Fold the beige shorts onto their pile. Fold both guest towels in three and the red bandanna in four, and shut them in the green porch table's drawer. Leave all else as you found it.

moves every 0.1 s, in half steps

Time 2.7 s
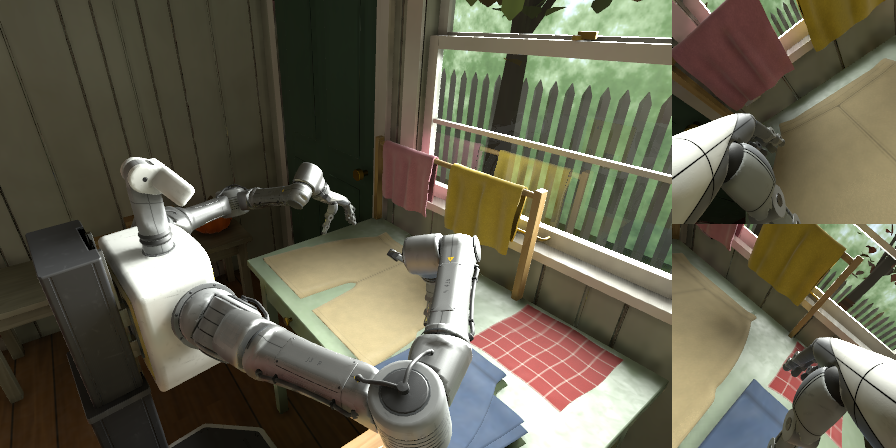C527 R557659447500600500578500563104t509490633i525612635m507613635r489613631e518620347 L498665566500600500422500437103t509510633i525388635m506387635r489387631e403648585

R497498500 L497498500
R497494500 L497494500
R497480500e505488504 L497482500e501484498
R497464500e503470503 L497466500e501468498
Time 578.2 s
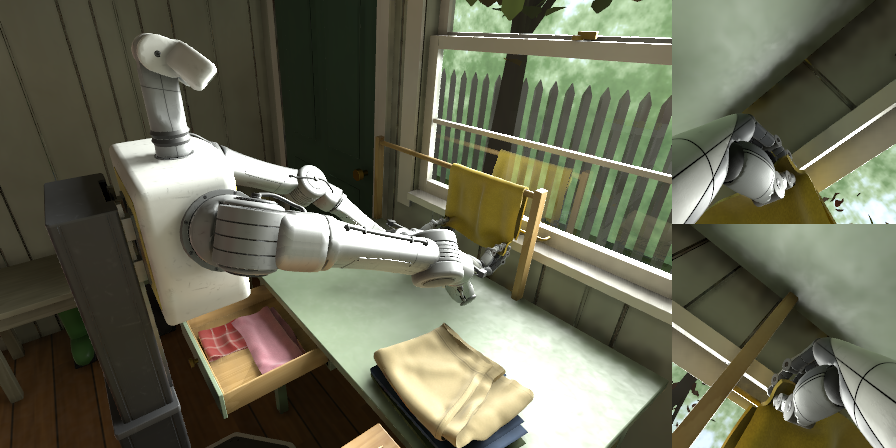C527 R621660518573453550539588526000t519550631i532558635m507561635r489555631e543610425 L591662564577453544459412477000t518452632i526437636m506441635r489445632e472614534

Rt504531482 Lt504467481
Rt504531482 Lt504467481
Rt504531482i491479490 Lt504467481
Rt504531482 Lt504467481
Rt504531481 Lt504467481
Rt504531481m499486494 Lt504467481
Rt504531481 Lt504467481
Rt504531481 L495496496t504467481
R488492493499500502500t504531481e506488499 L486490491t504467481
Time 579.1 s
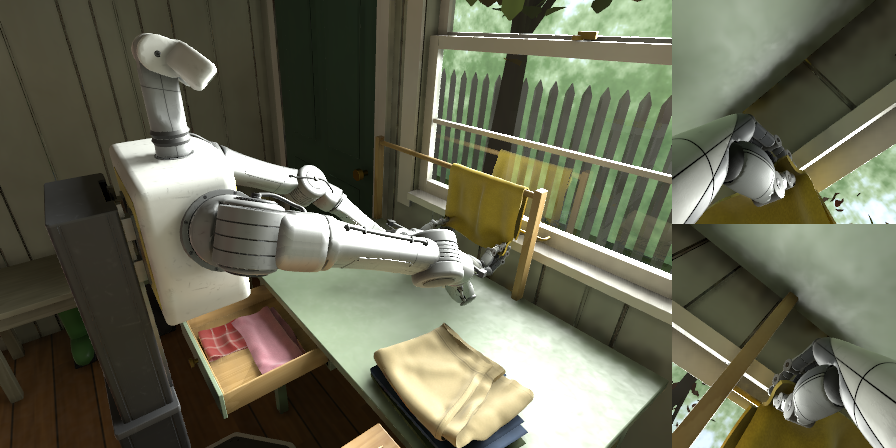C527 R621660518573453550539588526000t519551632i530559635m507560635r489554631e543610425 L591662564577453544459412477000t518452632i526437636m506441635r489445632e472614534

R476484485497498503500t504531481r500499500 L476482485497500503500t504467481e497468529
R464472478497498503500t504531481 L464472481498500506500t504467481e493452543
R455468473496498505500t504531481 L456464474498500506500t504467481e487450547
R452464473496498505500t504531481 L453462472497500503500t504467481e487454541
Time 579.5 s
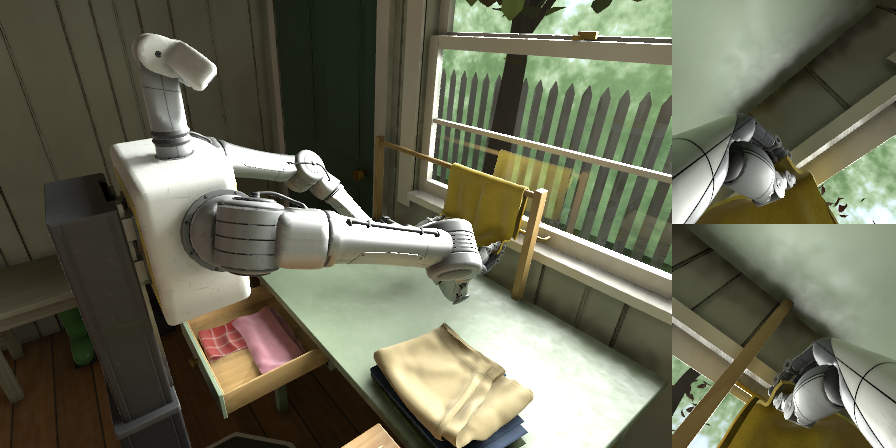C527 R614656514574457552535590525000t519551632i530559635m507560635r489553631e549601419 L585657560579457544463410479000t518452632i526437636m506441635r489445632e470604544

R455464473497498503500t504531481 L453460472497500503500t504467481
R458458475497500503500t504531481 L458456473498500506500t504467481
R461448478498500506500t504531482 L462446476498500506500t504467481
R462440476496500507500t504531482 L462438476498500506500t504467481
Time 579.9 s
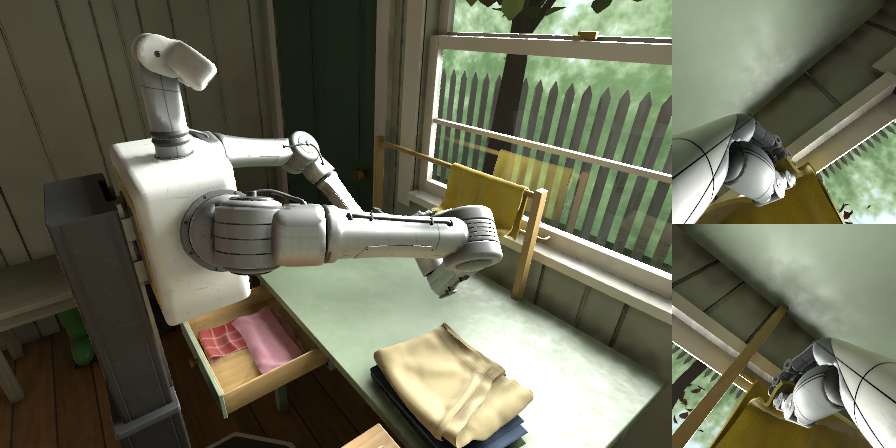C527 R605648508575462554531592522000t519551632i530559635m507560635r489553631e554590411 L576648554581462545467408481000t518452632i526437636m506441635r489445632e466592553

R462436476495500506500t504531481i490478490 L462434476496500507500t504467481
R464432478495500506500t504532481e511436478 L464430478496500507500t504467481
R465430479495500506500t504532481i491478489e508436481 L467428480495500506500t504467481e490438518
R471428481495500506500t504532481e504434483 L470428483495498506500t504467481e490434515
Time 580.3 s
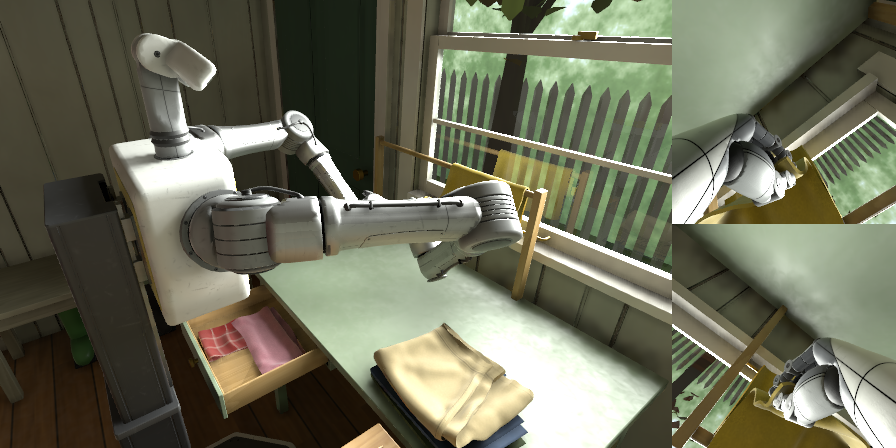C527 R599637504577468555526595519000t519550632i529559636m507560635r489553631e556576405 L569637550583468546472405484000t518452632i526437636m506441635r489445632e462578559

R476428485496502507500t504532481i492477489 L474428484496498507500t504467481e488436511
R482424490496502507500t504532481i494476488 L483424489496500507500t504467481e489438507
R488422495496500505500t504532481 L490420494498500506500t504467481e488436505
R493418496496500505500t504532481 L494418498496500505500t504467481e489434501
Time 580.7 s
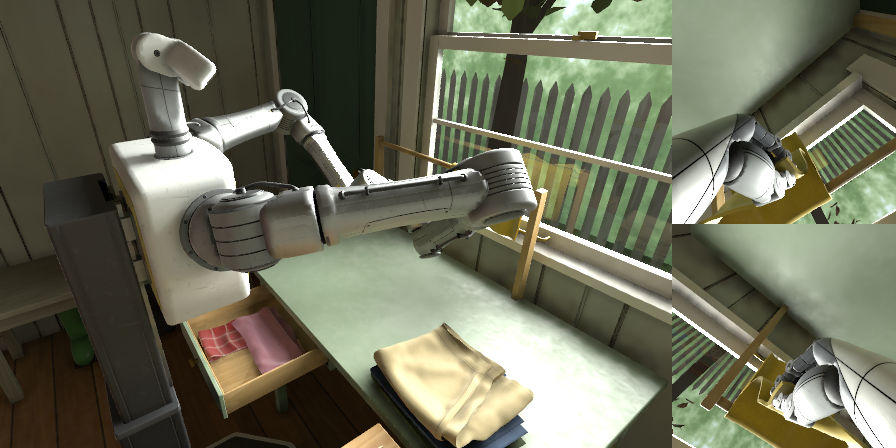C527 R594619501578474556521597515000t519550632i527560636m507560635r489553631e556561400 L565619547585474547478403487000t518452632i526437636m506441635r489445632e459563562

R495418496495500506500t504532481 L494420498495498506500t504467481e484434500
R494414498496500507500t504532481 L495416496496498507500t504467481
R494414498496502507500t504532481 L495414496496500507500t504467481
R494414498495502506500t504532481 L495414496496500507500t504467481
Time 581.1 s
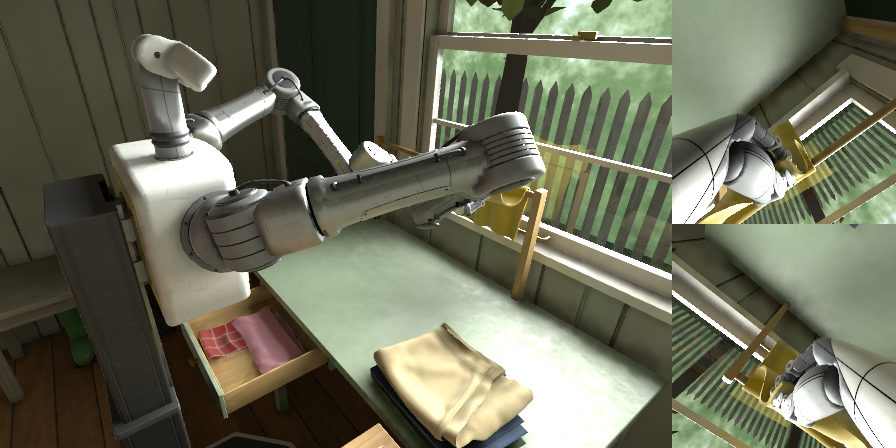C527 R594602501580480557516598512000t519550632i527560636m507560635r489553631e554546396 L564602547586480548483402490000t518452632i526437636m506440635r489445632e455548561

R496416499495500506500t504532481 L496418499495500506500t504467481
R497418497496500507500t504532481 L496418499495498506500t504467481
R496420499496500507500t504532481 L496418499496498507500t504467481
R500420500495502506500t504532481 L498420499496500507500t504467481
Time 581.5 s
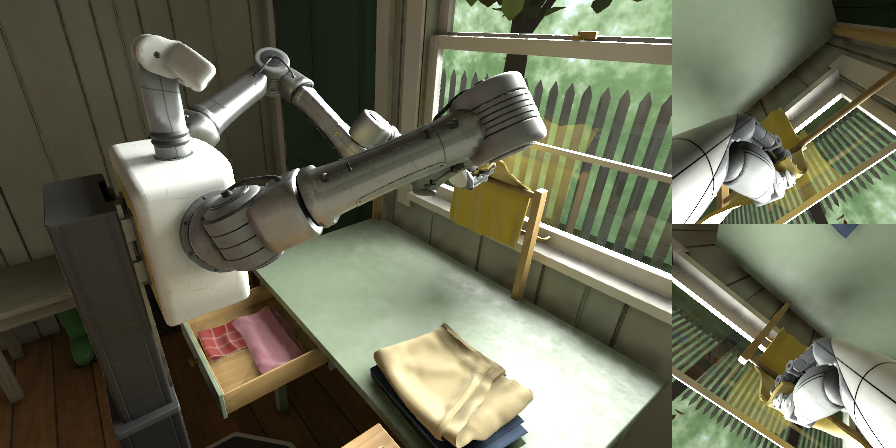C527 R593585501580487558511599508000t519550632i527560636m507560635r489554632e549533392 L563585546586487549488401493000t518452632i526437636m506440635r489445632e450535559

R502422501496502505500t504532481e475444502 L502424501t504467481
R502426504497500503500t504532481e475450502 L505426504497500503500t504468481m500513494
R506428505497500503500t504532481 L506426505497498503500t504468481
R509428505497500503500t504532481 L508426506499498504500t504467481e492456475
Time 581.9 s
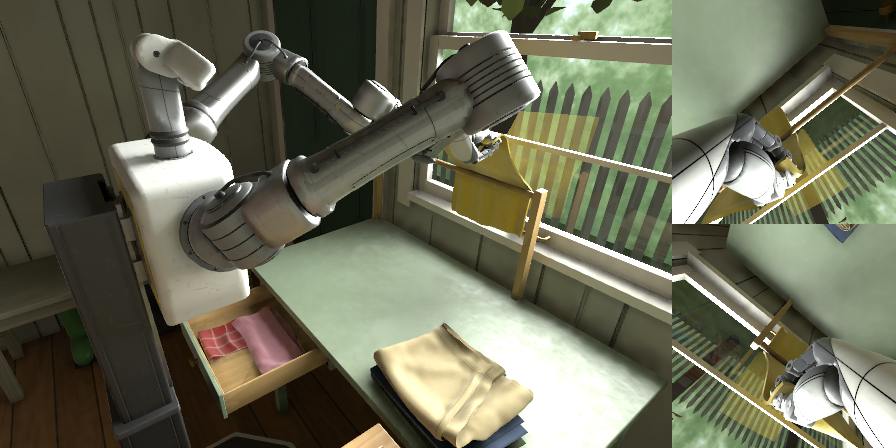C527 R594571501581490558508600506000t519550632i527560636m507560635r489554632e543521391 L565571547587490548491401495000t518452632i526437636m506440635r489445632e446525556

R509426505497500503500t504532481 L509428505499500504500t504467481
R509428505496502505500t504532481 L509428505497500503500t504467481r500501500
R508428506t504532481 L506428505496500505500t504467481
R506428508497500503500t504532481 L506428508t504467481
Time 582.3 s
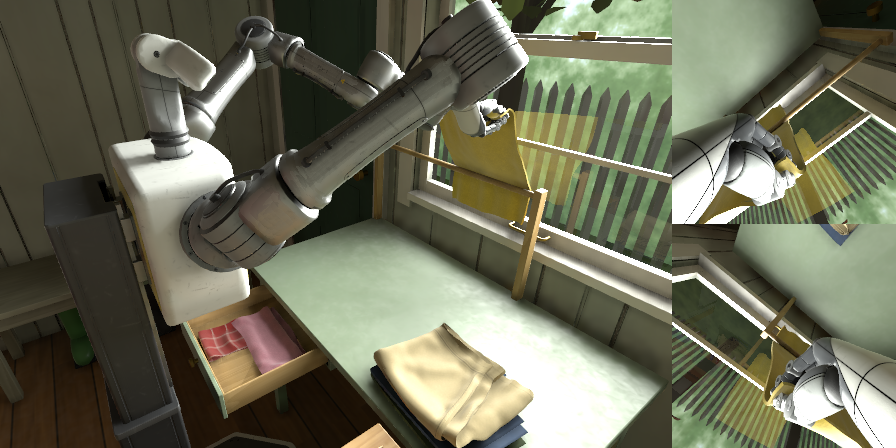C527 R597554503581494558505600503000t519550632i526560636m507560635r489554632e537513392 L567554549587494549495400497000t518451632i526437636m507440635r489446632e444516551

R505430507497500503500t504532481 L508430506499500504500t504467481
R506428505497500503500t504532481 L507430504499500504500t504467481
R507428504496502505500t504532481 L506426502497498503500t504467481
R506426502t504532481e476474522 L505426504497498503500t504467481e506476471
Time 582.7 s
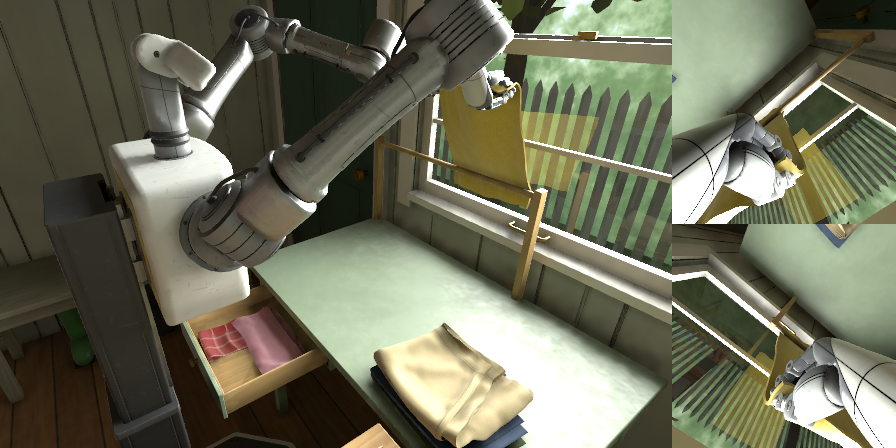C527 R599539504581498558502600501000t519550632i526560636m507560635r489554632e532507394 L569539550587497549498400499000t518451632i526437636m507440635r489446632e443511547

R505424504497500503500t504532481e478476523 L505422504497500503500t504467481e510476469
R503424505499500504500t504532481 L505424504497500503500t504467481
R503428505499500504500t504532481 L505430504499500504500t504467481
R505440504497502503500t504532481 L503440503499500504500t504467481
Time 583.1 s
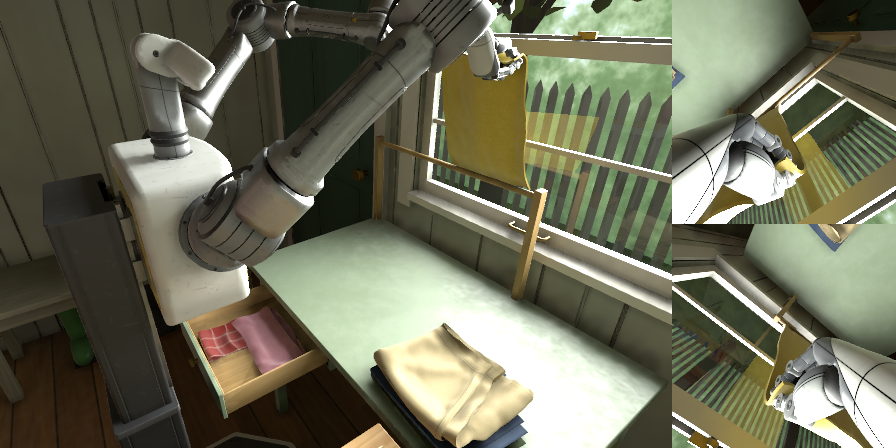C527 R601524505581501559499600500000t519550632i526560636m507560635r489554632e528502397 L571524551587501549501400500000t518451632i526437636m507440635r489446632e444506541

R503452503497502503500t504532481 L503450500497500503500t504467481
R491468495496500505500t504532481 L491470498496498505500t504467481
R476488488495500506500t504532481 L476490491496498507500t504467481
R461500481495502506500t504532481e488488493 L461502481496500507500t504467481i494527488e484490500
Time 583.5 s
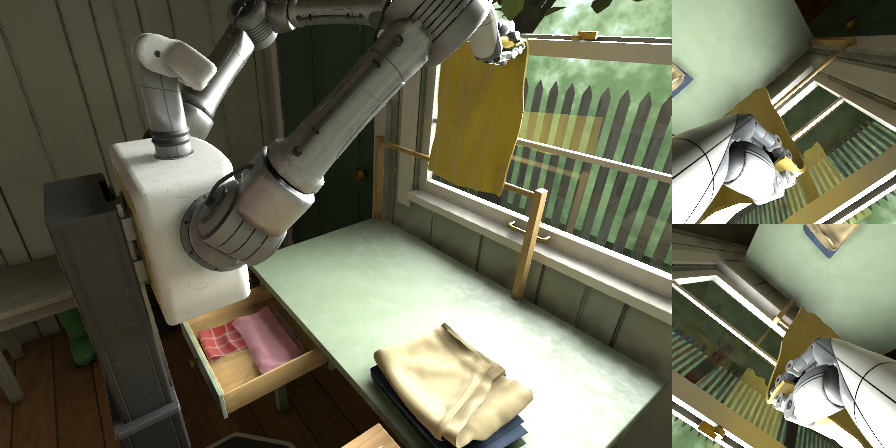C527 R600518505581506558495600497000t519550632i526560636m507560635r489554632e526501398 L570518551587506549505400503000t518451632i526436636m507440635r489446632e444504539

R451506477495502506500t504532481e487486487 L450506476496500507500t504467481e476486504
R444508474494500508500t504532481e490488481 L442508475496500507500t504467481e472488508
R441512474495500509500t504532481e490490478 L442510475495500509500t504467480m499514493e471490510
R444514474495500509500t504532481e490490478 L442514475495498509500t504467480
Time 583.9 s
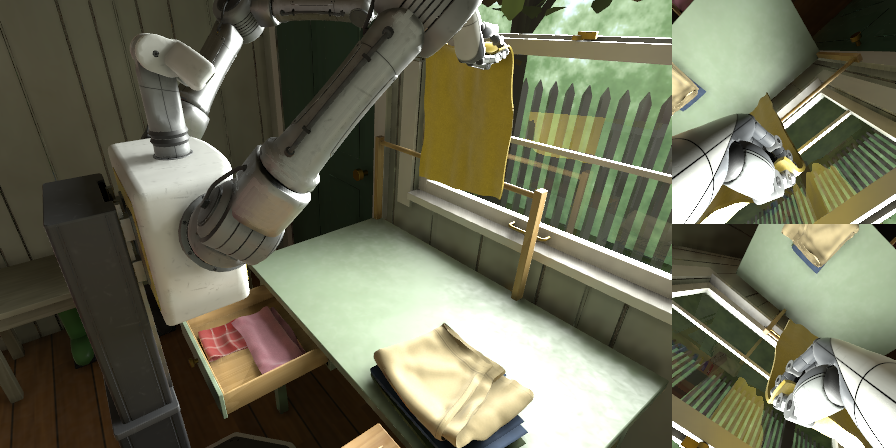C527 R588520500581512558490599493000t519550632i526560636m507560635r489554632e523497392 L559520545587512548511401506000t518451632i527437637m507440635r489446632e436500540

R444514474494500508500t504532481 L444516474495498509500t504467480
R445514475494500508500t504532481 L445516475495500509500t504467480
R450514476495500509500t504532481 L448514478495500509500t504467480
R456520481495500509500t504532481 L454520483495500509500t504467480
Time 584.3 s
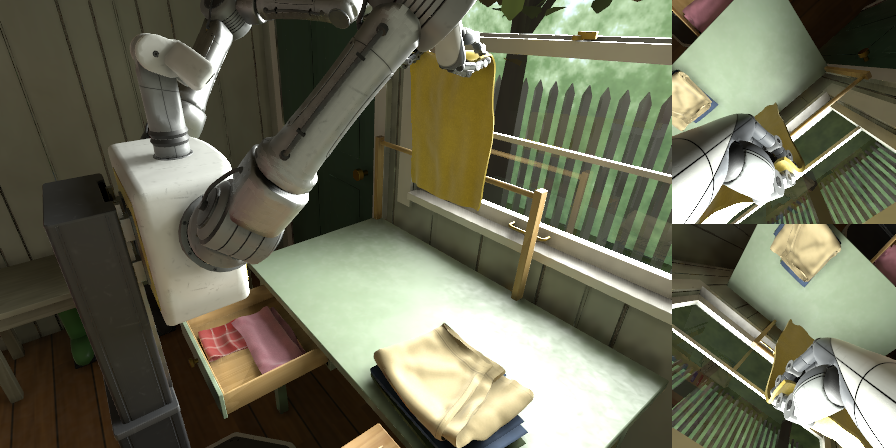C527 R578523495580518557486598489000t519550632i526560636m507560635r489554632e521495387 L549523541586518548516402508000t518451632i527437637m507440635r489446632e428498543

R462530486494500508500t504532481 L463530485495500509500t504467480
R466538490494500508500t504532481e497498500 L468538489495500509500t504467480e488502508
R468544492494500508500t504532481e497498500 L468544492495500509500t504467480e488502508
R466548490495500509500t504532481e502502501 L466548490494500508500t504467480
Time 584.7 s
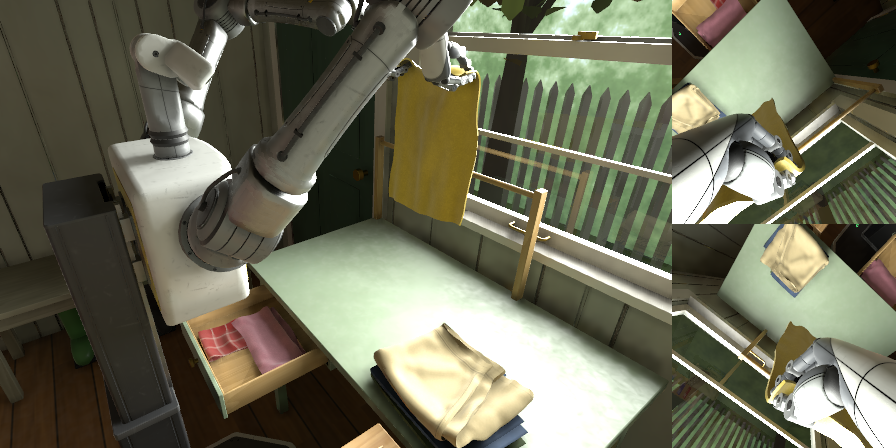C527 R570532492579525556479597485000t519550632i526560636m507560635r489554632e520494385 L540532538584525547522403512000t518451632i527437637m507440635r489446632e424499545

R465550489496500507500t504532481 L465550489495500506500t504467480
R466552490495500506500t504532481 L466554490496500507500t504467480
R468556492494500508500t504532481 L468556492495500509500t504467480
R470556493495500509500t504532481 L470556493495500509500t504467480
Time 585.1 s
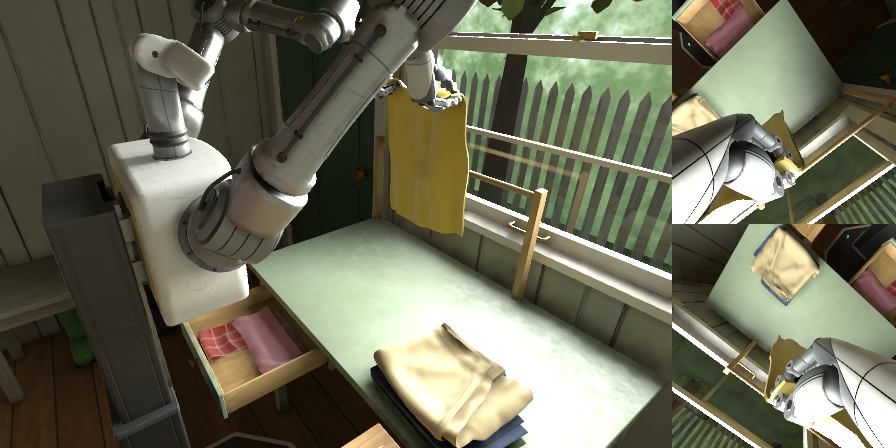C527 R563544490577531555475595482000t519550632i526560636m507560635r489554632e521495384 L533544536583531546527405515000t518451632i527437637m507440635r489446632e421501549

R471558491496500507500t504532481e506504508 L470556493495500509500t504467480e495508512
R471556491495500506500t504532481 L471556491496500507500t504467480
R469552490494500508500t504532481 L471554491496500507500t504467480
R472550493495500509500t504532481 L472552493495500509500t504467480
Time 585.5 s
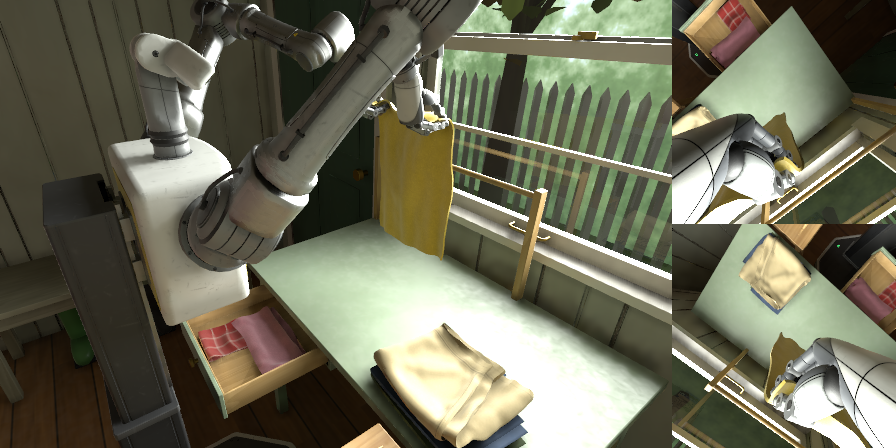C527 R557556489576536554471593479000t519550632i526560636m507560635r489554632e522496385 L528555534581536546532407518000t518451632i527437637m507440635r489446632e420503552

R477550494495500509500t504532481 L475548495495500509500t504467480
R480546493495500506500t504532481e507506516 L478546495496500507500t504467480
R478540495495500506500t504532481e504504517 L481540495496500507500t504467480
R481532495495500506500t504532481e506506515 L481532495496500507500t504467480
